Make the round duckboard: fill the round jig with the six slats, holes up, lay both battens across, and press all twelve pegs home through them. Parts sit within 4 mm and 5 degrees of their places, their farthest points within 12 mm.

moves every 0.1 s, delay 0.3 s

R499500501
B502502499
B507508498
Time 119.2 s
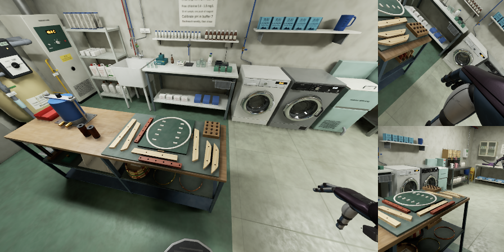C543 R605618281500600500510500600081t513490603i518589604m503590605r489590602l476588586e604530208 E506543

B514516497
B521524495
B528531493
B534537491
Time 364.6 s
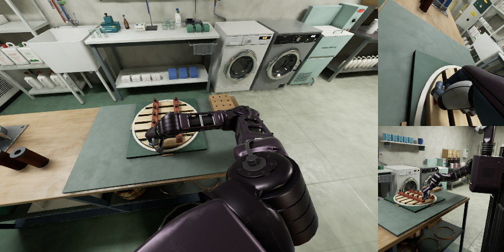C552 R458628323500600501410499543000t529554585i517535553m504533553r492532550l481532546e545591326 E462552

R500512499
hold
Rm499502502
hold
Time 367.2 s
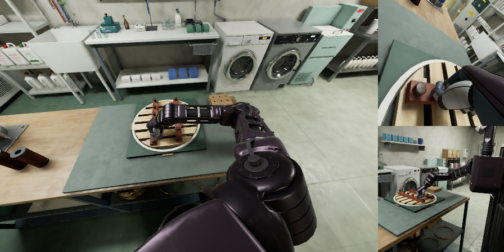C552 R456630337499600501410499543000t529554585i517535553m505533553r492532550l481532546e544589327 E462552

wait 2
R501503498
R501494498
R501483499m500501501
R500475502
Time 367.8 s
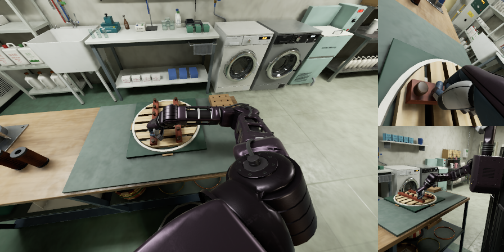C552 R455630337498600502410497543000t529554585i517535553m505533553r492532550l481532546e544589327 E462552

R498480514m500500499
R495491527m500499499
R495499532
R496503528
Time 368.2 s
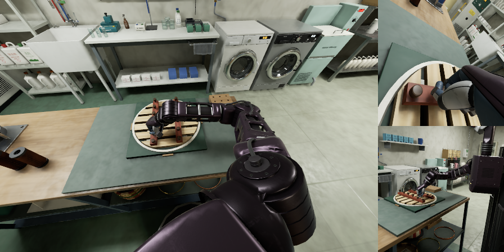C552 R456625337500600501410500543000t529554585i517535553m505535554r492532550l481532546e545587328 E462552

R497506515
R498508505
R499509500
R500509499
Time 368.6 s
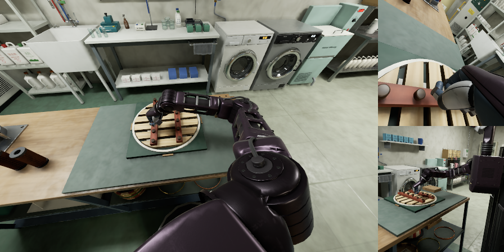C552 R455623348500600500410500543000t529554585i517535553m505534554r492532550l481532546e542585329 E462552

R500509499
R500509499
R500510499
R500513499
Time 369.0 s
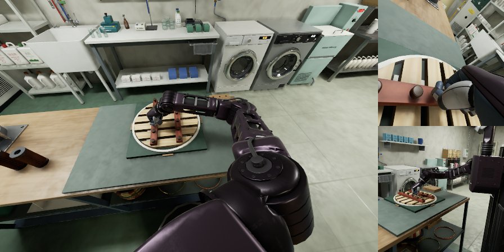C552 R454627350500600500410500543000t529554585i517535553m505534553r492532550l481532546e541586329 E462552

R500517499
R501519499
R500515499m500501502
hold
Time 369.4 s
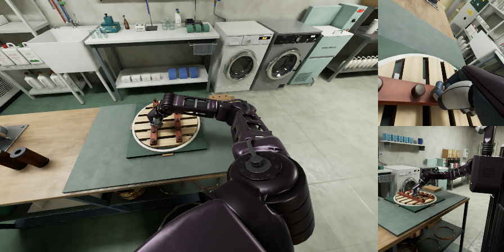C552 R454628351499600501410498543000t529554585i517535553m505533552r492532550l481532546e541587329 E462552

hold
R501503498m500502503
R500494498
R499483499e500489505
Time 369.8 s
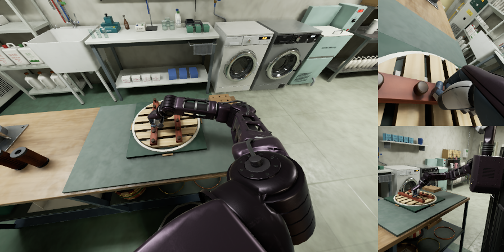C552 R454631351498600502410498543000t529554585i517535553m505533552r492532550l481532546e541588329 E462552

R499475502
R498480514m500499499
R496490527
R495499531
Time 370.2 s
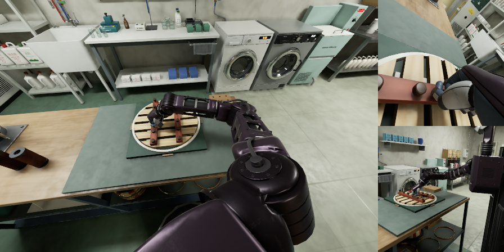C552 R454628350500600501410500543000t529554585i517535553m505535555r492532550l481532546e541586329 E462552

R496503528m500500499
R498506516
R499508505
R500509499
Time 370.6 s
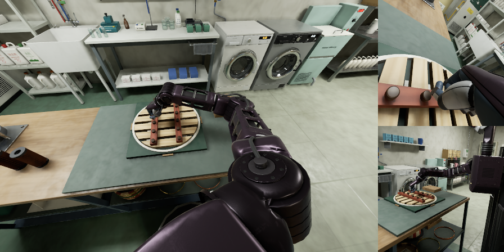C552 R453623359500600500410500543000t529554585i517535553m505534554r492532550l481532546e538583331 E462552

R500508499
R500508499
R500509499
R500510498
